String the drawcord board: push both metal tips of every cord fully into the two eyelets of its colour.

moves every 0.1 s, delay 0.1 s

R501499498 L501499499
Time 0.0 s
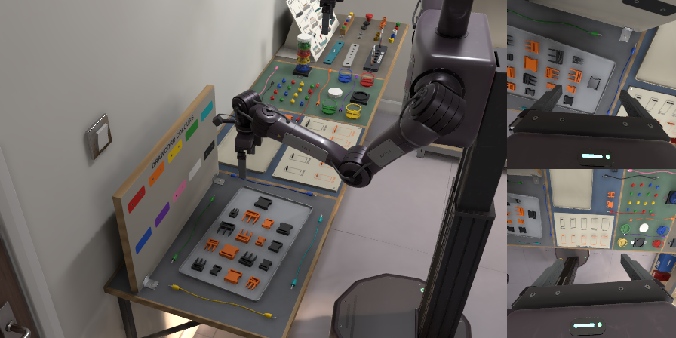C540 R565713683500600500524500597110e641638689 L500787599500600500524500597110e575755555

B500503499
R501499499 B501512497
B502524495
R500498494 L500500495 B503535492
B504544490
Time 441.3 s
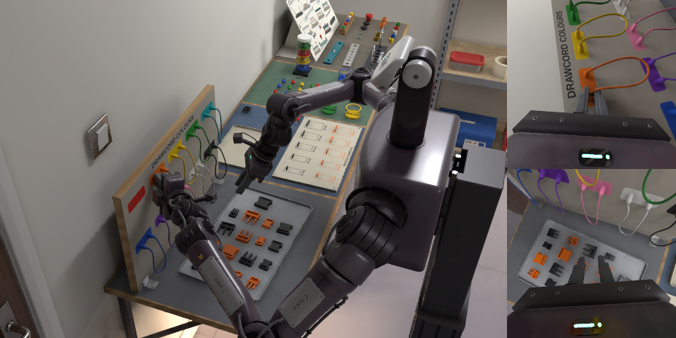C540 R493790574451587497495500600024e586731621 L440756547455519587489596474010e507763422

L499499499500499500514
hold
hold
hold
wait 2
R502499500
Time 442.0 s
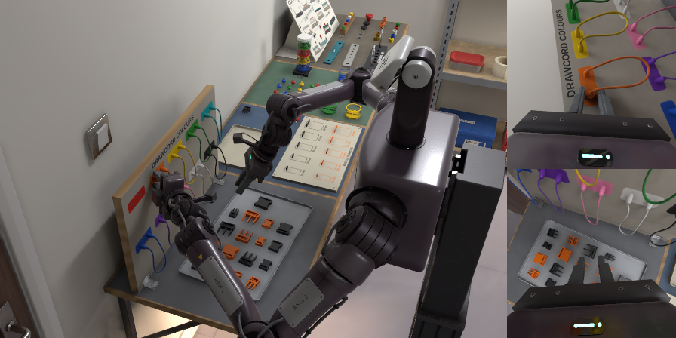C540 R493790574451587497495500600024e586731621 L439756547454519587490596474024e507763422

R506496502
R511492504500501499500 L502499499
R517487507500503499500 L505499495
R522484509500504499500 L509498491
R521485508 L514497485501500499500
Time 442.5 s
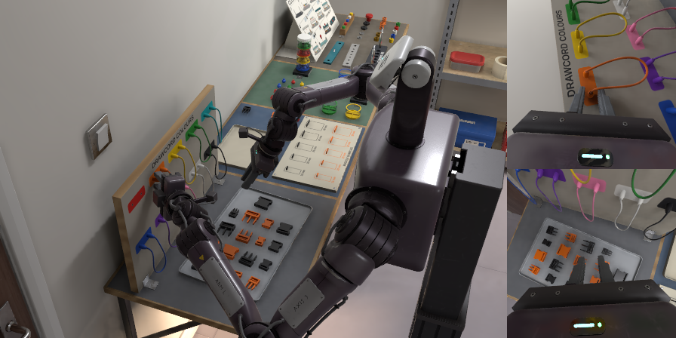C540 R500785577452588499499500600024e592728623 L441756546454519587490596474024e508763420

R515489506500502500500 L517498479501499496500
R508495503 L517502478500497491500
L514505479500495486500
L510508481501493481500
L509510482501492478500
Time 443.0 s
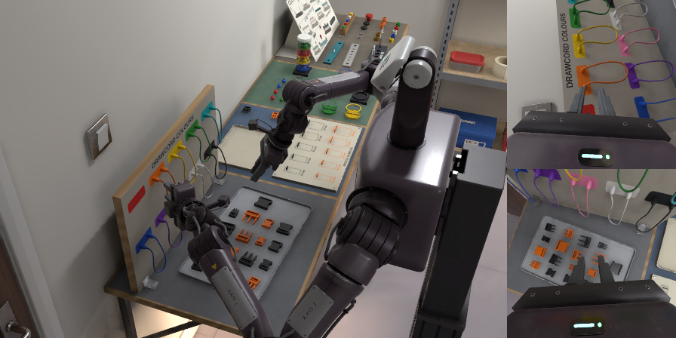C540 R504782579452588500501501600024e595726623 L448758534452528583512596475024e513762410

L509511482502491478500
L510511481502490479500
L510510481501489479500
L510510482501488479500
L509510482501488479500
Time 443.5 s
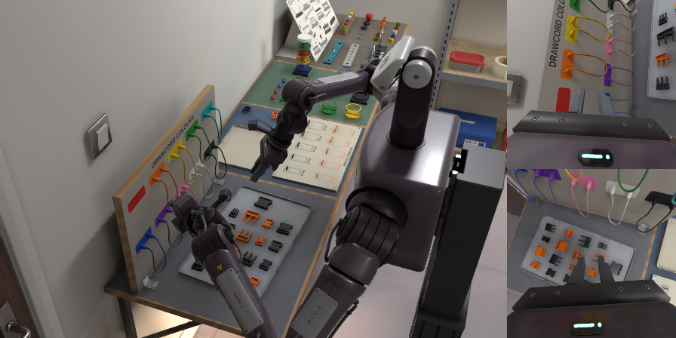C540 R504782579452588500501501600024e595726623 L453764524452546575554583484024e514761407

L509510482502487479500
L510510482502486479500
L510511481501486480500
L510509481501485481500
L510510481501484481500
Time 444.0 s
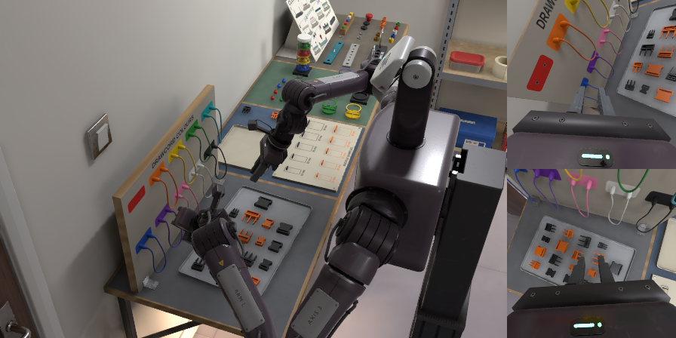C540 R504782579452588500501501600024e595726623 L458770514455563563583556504024e513760407

L510510482501483481500e490491500
L510510482501483481500e486481494
L510510482501483482500e486477491
L511509481501482483500e488476491
L511509481501481483500e489477492
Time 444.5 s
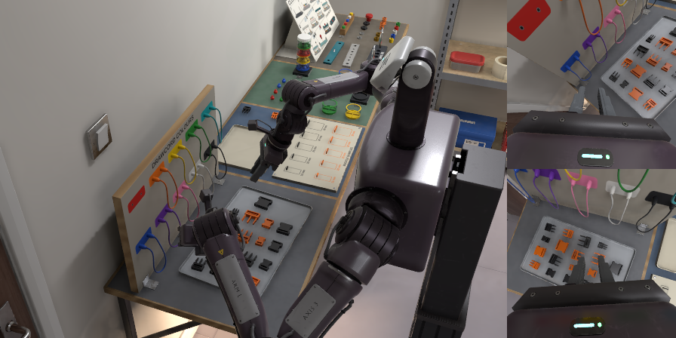C540 R503782579452588500501500600024e595726623 L463776504460577550591526533024e508750403

L511509481500481483500e489478495
L510509482500481484500e491479495
R501499500 L509509483500482486500e493480495
L508507487500486490500e495486497
L506503491500490493500e496492500
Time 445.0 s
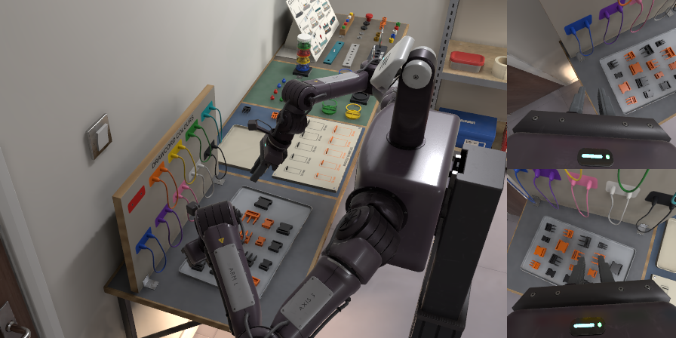C540 R504782579452588500501501600024e595726623 L467781495467587538578503562024e504739400

L504501495
hold
L501500500500500500500
hold
hold
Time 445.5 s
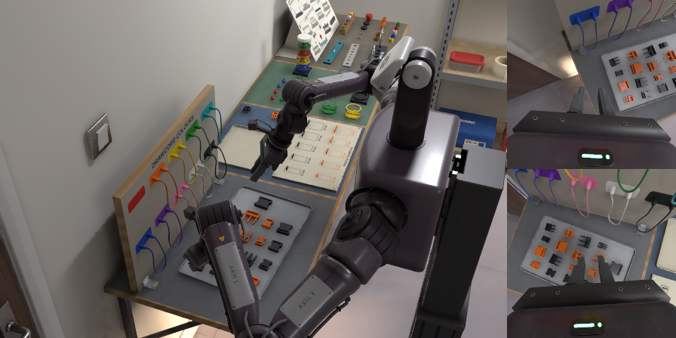C540 R504782579452588500501500600024e595726623 L468781494468588536576500565024e504738400

B500497500
B499492500
B498486500
R502499502500500500500 B498481500
B498475500
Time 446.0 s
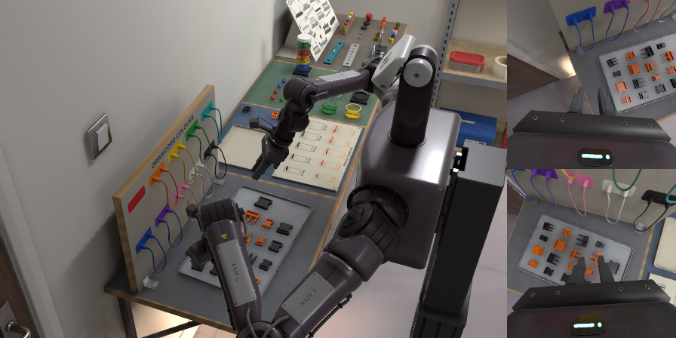C540 R506782583452588500501500600024e598726628 L470781498469588536576500565024e506738404

B497469499
B496464499
B496460500
B496455500
B495451499
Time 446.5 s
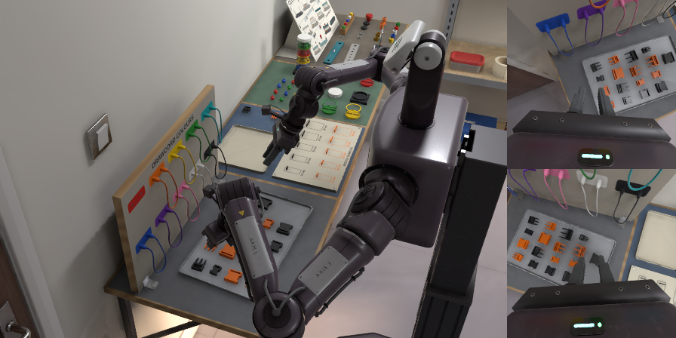C540 R516782602452588500501500600024e608726646 L480781517469588536576500565024e516738423

B494447499
R502500501 B494443500
B494440500
B494437499
B494436499
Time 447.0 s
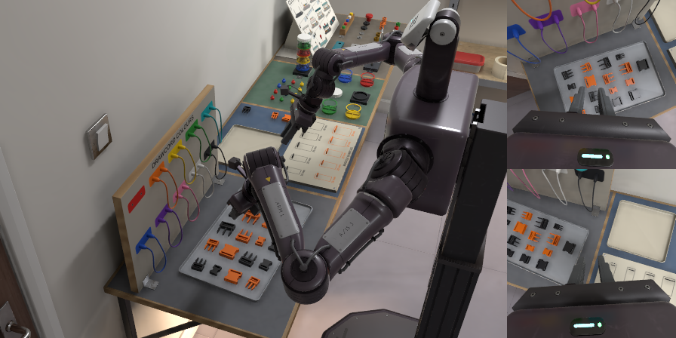C540 R532782630452588501501500600024e624726674 L496781545469588536576500565024e531738451

L501499500 B493434499
B493433499
B493432499
B493431500
B493432500
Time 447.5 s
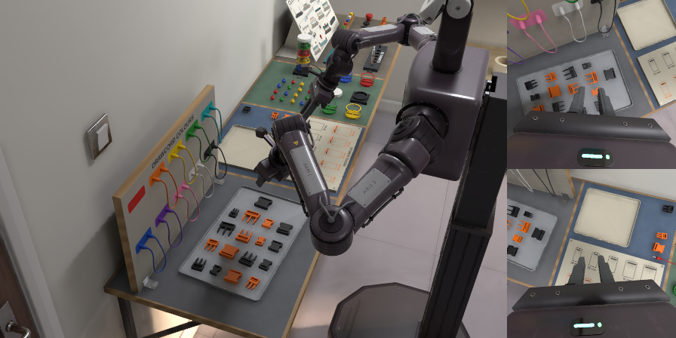C540 R551782663452588501502500600024e642726707 L514781579469588536576500565024e549738484

B494433499
B494435499
B493436500
B493439500
B494441499
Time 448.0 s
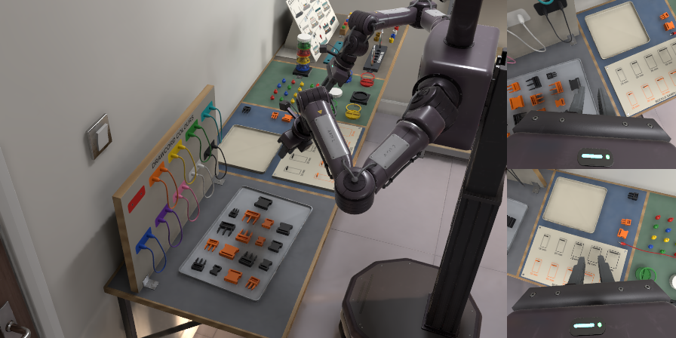C540 R568782695452588500502500600024e660726739 L532781611469588536576500565024e567738516

B495444499
B495448499
B495453500
B496457500
B496461500
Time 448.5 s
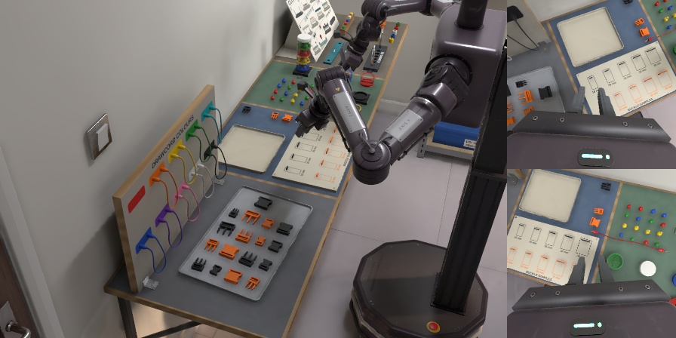C540 R582782720452588501502501600024e674726763 L546781636469588536576501565024e580738541

B496466499
B497472499
B498477500
B499483500
B499488500
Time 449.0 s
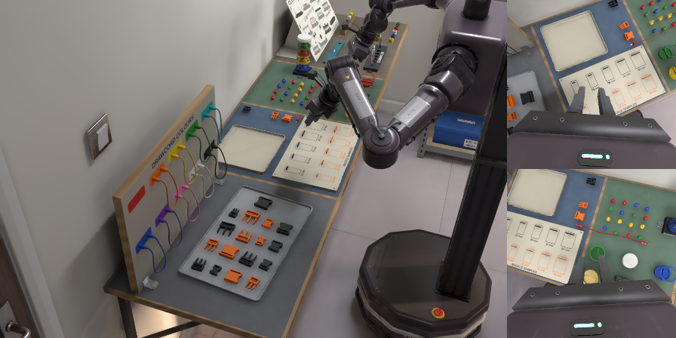C540 R590782733452588501502501600024e682726776 L553781649469588536576501564024e588738554

hold
hold
hold
hold
hold
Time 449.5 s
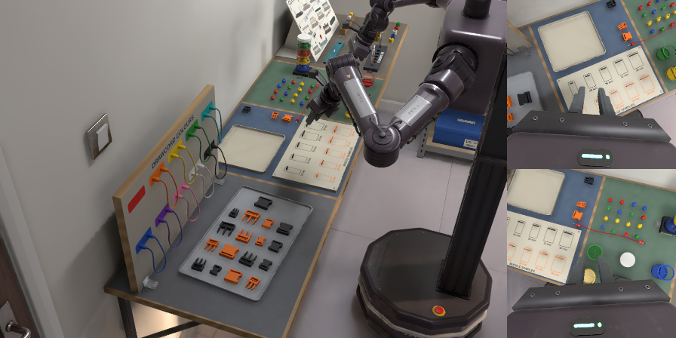C540 R590782734452588501502500600024e682726777 L553781649469588537576500564024e588738555

hold
R497502500500496501494
R490505498500490501500
R482509496500483501500
R476512495500478502500
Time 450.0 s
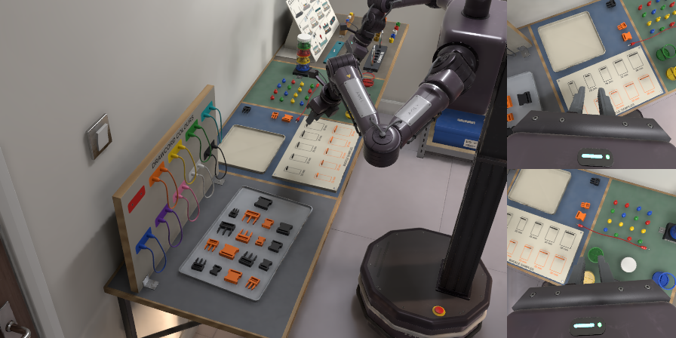C540 R586784733452587494488500599024e682728777 L554781649469588537577500564024e588738555

R472515495499474503500
R471516494499472503500
R471515494499472503500
R471515494499472503500
R472516495499472502500
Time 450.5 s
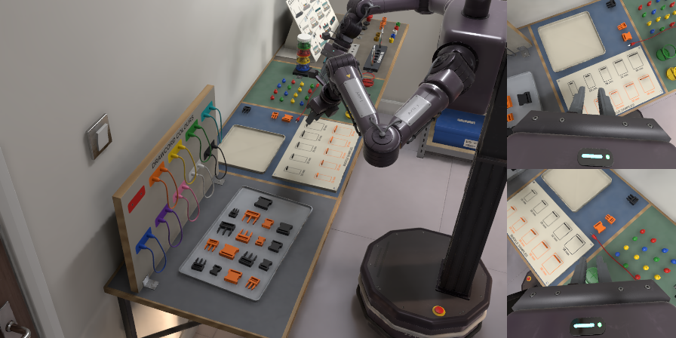C540 R569794731458585468440501580018e670733774 L553781650469588536576500564024e588738555

R473516495499472502500
R473516495499472502500
R475518496499474502500
R481522497499479502500
R487526499500485501500
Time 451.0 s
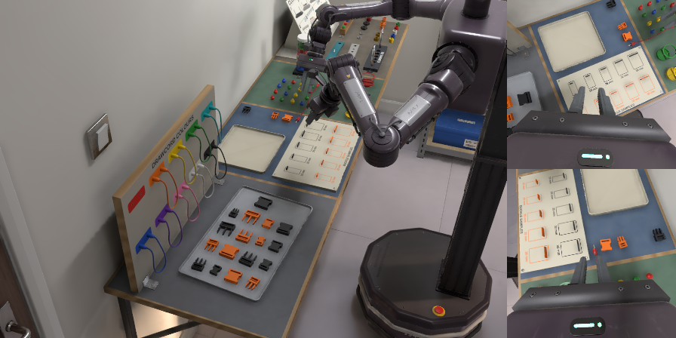C540 R555804729477582448409501541018e644733762 L553781649469588536576500564024e588738555

R494523500500492501500
R499516501
R502510501
R502504501
hold
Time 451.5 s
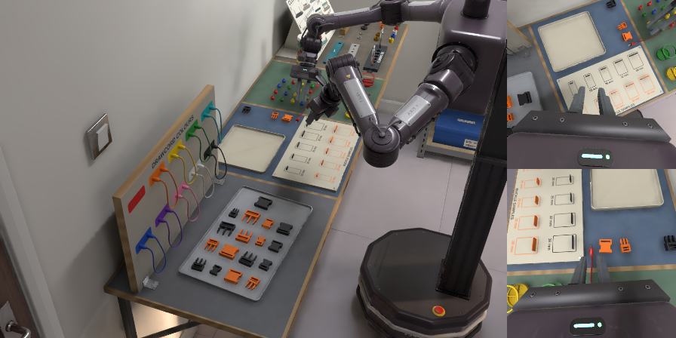C540 R553813729480582447406500535018e638734756 L554781649469588537577500564024e588738555

hold
hold
R501502498
R501507496
R500513493501501500500
R499518491501502500500
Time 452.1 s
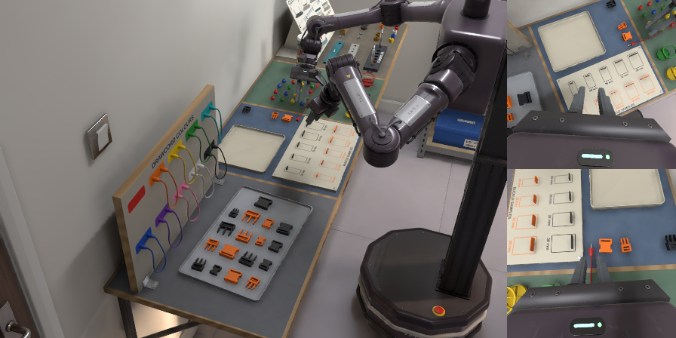C540 R552815728480582447406500535018e637735755 L553781649469588537577500564024e588738555

R499519491
R500517492500502500500
R500514494
R501511496
R501509497
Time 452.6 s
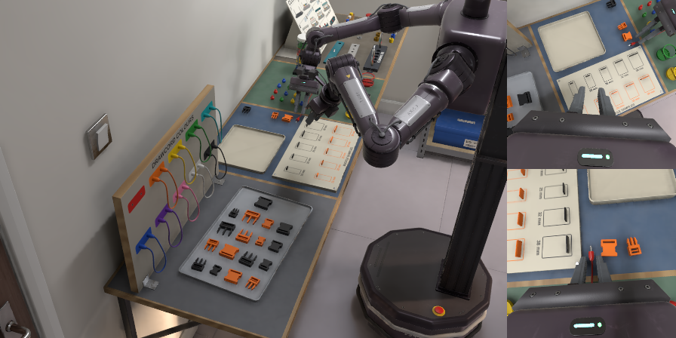C540 R551825724479583448407500538018e635740751 L553781649469588537576500564024e588738555

R501508497
R501506498
R501503498
R502501499
R502500500500500500482
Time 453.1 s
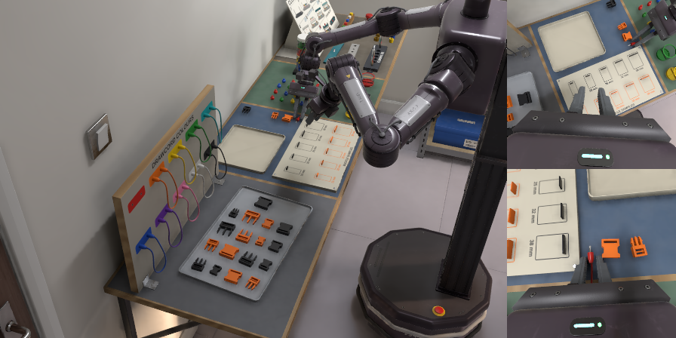C540 R551828723479583448407500538018e634741749 L553781649469588537577500564024e588738555

hold
hold
hold
hold
hold
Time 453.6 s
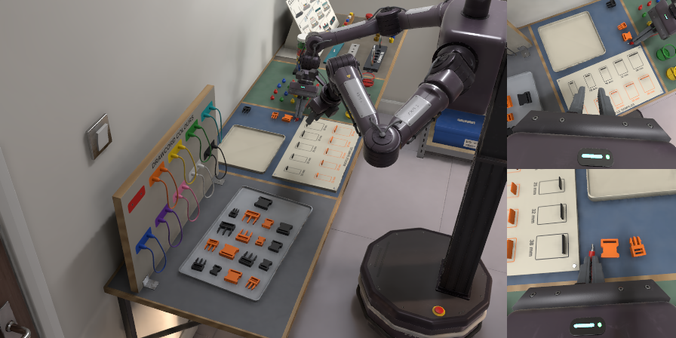C540 R551828723479583448407500538002e634741748 L553781649469588537577500564024e588738555

R503500499
R503496499
R503488500
R503476502
R504467503e505485514
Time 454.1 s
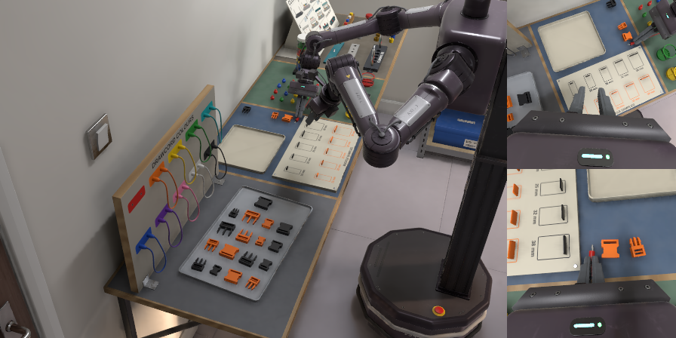C540 R551825723479583448407500538002e636739752 L553781649469588537576500564024e588738555

R504462504500501500500
R505460505499502500500
R506458508498506501500
R509457512497510501500
R511455516496513502500
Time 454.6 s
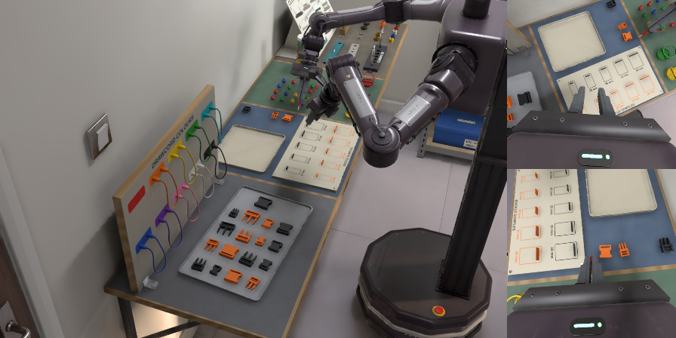C540 R553803727474582449410500544002e646733763 L553781649469588537577500564024e588738555

R512455517495515503500
R512455518495515503500
R511455518495515503500
R511455517496515503500
R512455517496515503500e530489512
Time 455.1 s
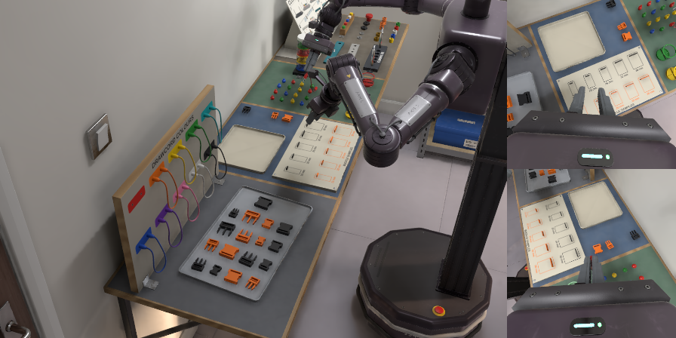C540 R559779736456576452427500568002e666729774 L554781649469588537577500564024e588738555

R512455518496516504500e529487511
R512455519496516504500
R512455518497515504500
R511455519497515504500
R511455519497515504500
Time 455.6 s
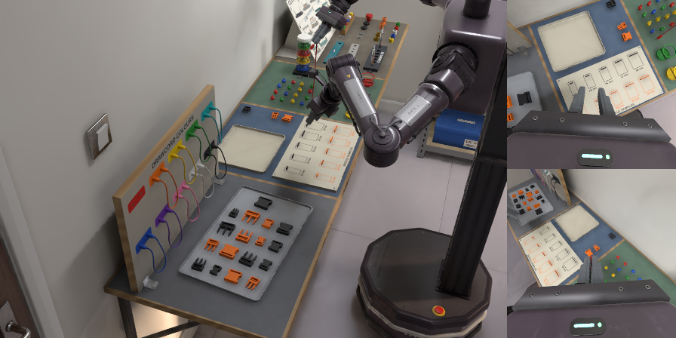C540 R565754747437569464450500587002e682723778 L554781650469588536577500564024e588738555

R512455519498516505500
R512457518499515505500
R511460516499513504500
R508469512499510503500
R505480508499507502500
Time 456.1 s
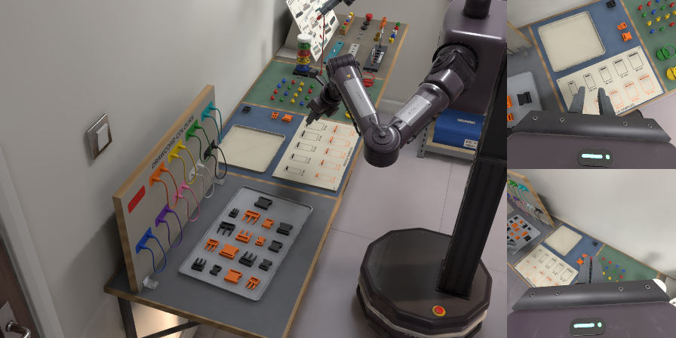C540 R571731757424562481476500597002e691717779 L554781650469588536577500564024e588738555

R503491504
R501497500500501501500
hold
hold
hold
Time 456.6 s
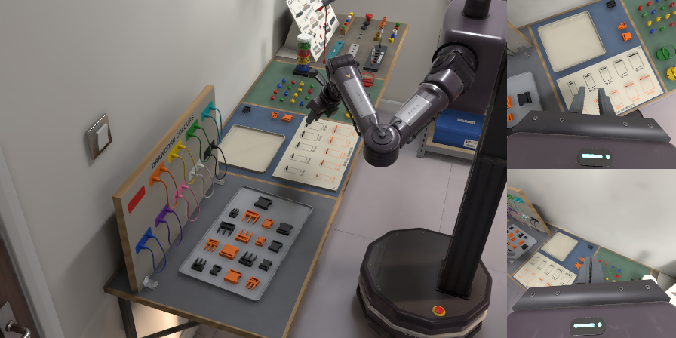C540 R572727758422561485481500598002e692717779 L553781650469588536577500564024e588738555

hold
hold
hold
hold
hold
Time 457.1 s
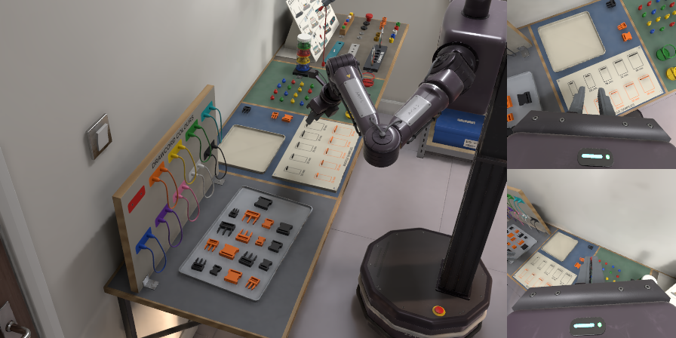C540 R572727758422561484481500598002e692717779 L553781650469588536577500564024e588738555

hold
hold
hold
hold
B500503500
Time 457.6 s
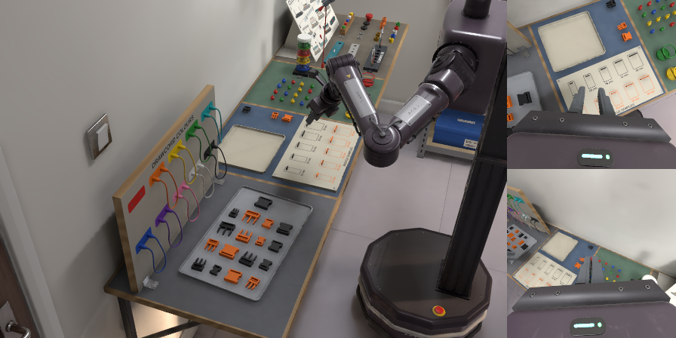C540 R572727758422561484481500598002e692717779 L553781650469588536577500564024e588738555

B500507500
B499512500
R500499496 B499517500
B499522500
B499527500
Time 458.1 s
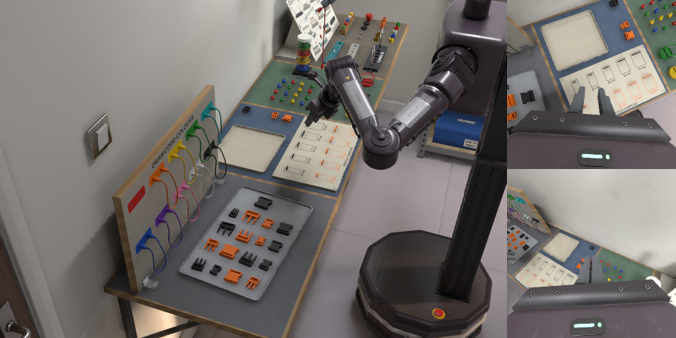C540 R570728753422561484481500598002e689717772 L551781644469588536576501564024e586738548

B499531499
B499535499
B498539500
B498543500
B498547499
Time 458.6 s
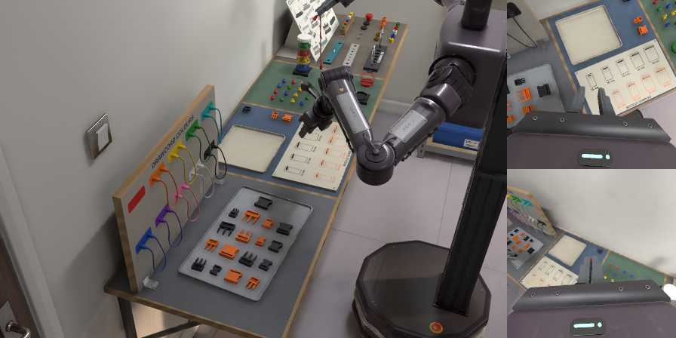C540 R563728735422561484481500598002e682717753 L544781627469588536577500564024e578738529

B498551499
B498554499
B498556500
B497559500
B497562499
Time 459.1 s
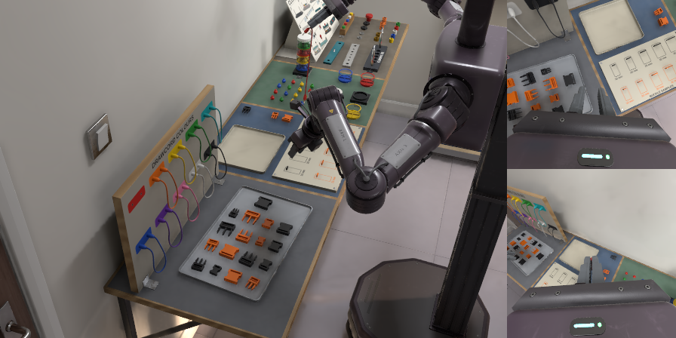C540 R552728708422561485481500598002e671717724 L533781599469588536577500564024e567738501

B498564499
B498566499
B497568499
B497569499
B497570499
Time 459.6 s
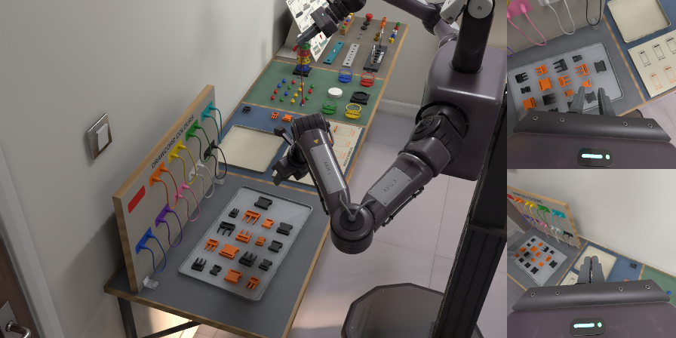C540 R539728674422561485481500598002e658717690 L520781566469588537577500564024e552738467

B497570499
B497570499
B497570500
B497570499
B497569499
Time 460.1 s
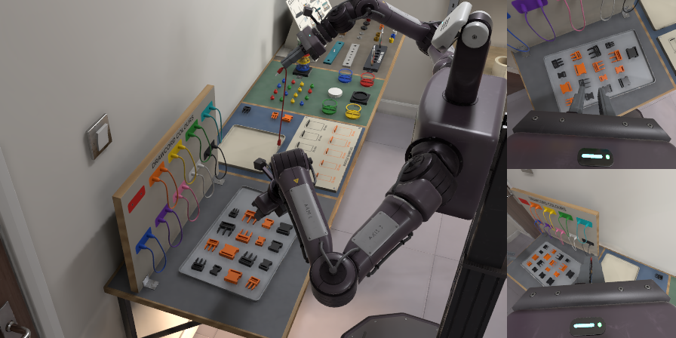C540 R525728638422561485482500598002e644717654 L506781530469588537577500564024e538738431

B497568499
B497566500
B498564499
B498562499
B498560499
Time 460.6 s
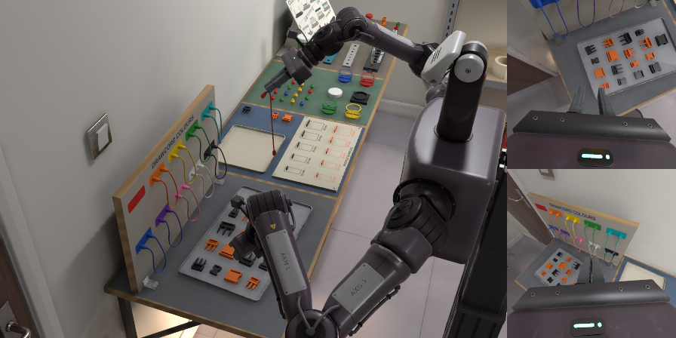C540 R512727604422561486482500598002e631717620 L492781496469588537577500563024e524738398

B497557500
B497554500
B498551499
B499547499
B498543499
